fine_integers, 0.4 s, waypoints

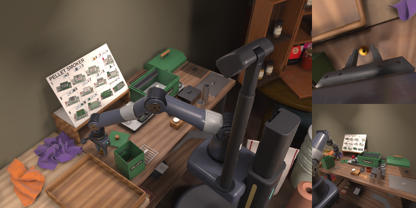R 553 402 21, 0 0 -100, 99 13 0, 40. Base. Camera -396 919 1278, 53 -52 -66, -71 -71 -1
55348,40177,2089,20733,23566,1,4047,0,0,0

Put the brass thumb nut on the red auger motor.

55319,40125,1855,20741,23557,26,47,-5,0,-1
